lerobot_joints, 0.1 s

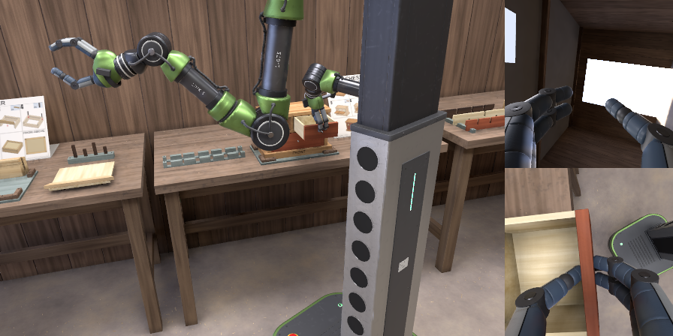R joints -22 -21 122 -40 -80 -139, 355 -214 976, -7 -25 -96, -91 42 -4, 7, tips 0 -13 145, 12 12 146, -12 12 146. L joints 55 0 135 0 -71 0, 390 664 1353, 56 79 25, 15 21 -97, 40, tips 0 29 145, 12 -28 147, -12 -28 147. Torso joints 780. Base. Camera -676 888 1489, 73 -54 -41, -61 -79 -5
{"right_j1.pos": -22.1, "right_j2.pos": -21.0, "right_j3.pos": 122.4, "right_j4.pos": -39.5, "right_j5.pos": -80.3, "right_j6.pos": -138.9, "right_grip.pos": 6, "right_thumb_x.pos": 0.0, "right_thumb_y.pos": -12.8, "right_thumb_z.pos": 145.2, "right_index_x.pos": 11.5, "right_index_y.pos": 11.7, "right_index_z.pos": 146.4, "right_middle_x.pos": -11.5, "right_middle_y.pos": 11.8, "right_middle_z.pos": 146.0, "left_j1.pos": 55.3, "left_j2.pos": 0.2, "left_j3.pos": 135.3, "left_j4.pos": 0.4, "left_j5.pos": -70.8, "left_j6.pos": -0.3, "left_grip.pos": 32, "left_thumb_x.pos": 0.0, "left_thumb_y.pos": 29.0, "left_thumb_z.pos": 145.5, "left_index_x.pos": 11.5, "left_index_y.pos": -28.2, "left_index_z.pos": 147.0, "left_middle_x.pos": -11.5, "left_middle_y.pos": -28.0, "left_middle_z.pos": 146.8, "t1.pos": 780.0, "forward.pos": 0.0, "left.pos": 0.0, "turn_left.pos": 0.0}

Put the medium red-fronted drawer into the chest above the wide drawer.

{"right_j1.pos": -20.7, "right_j2.pos": -19.9, "right_j3.pos": 121.7, "right_j4.pos": -39.0, "right_j5.pos": -79.7, "right_j6.pos": -140.2, "right_grip.pos": 0, "right_thumb_x.pos": 0.0, "right_thumb_y.pos": 16.5, "right_thumb_z.pos": 129.0, "right_index_x.pos": 11.5, "right_index_y.pos": -12.7, "right_index_z.pos": 134.2, "right_middle_x.pos": -11.5, "right_middle_y.pos": -13.4, "right_middle_z.pos": 132.7, "left_j1.pos": 55.3, "left_j2.pos": 0.2, "left_j3.pos": 135.4, "left_j4.pos": 0.5, "left_j5.pos": -70.8, "left_j6.pos": -0.3, "left_grip.pos": 32, "left_thumb_x.pos": 0.0, "left_thumb_y.pos": 29.0, "left_thumb_z.pos": 145.4, "left_index_x.pos": 11.5, "left_index_y.pos": -28.3, "left_index_z.pos": 146.9, "left_middle_x.pos": -11.5, "left_middle_y.pos": -28.1, "left_middle_z.pos": 146.7, "t1.pos": 780.1, "forward.pos": 0.0, "left.pos": 0.1, "turn_left.pos": 0.0}
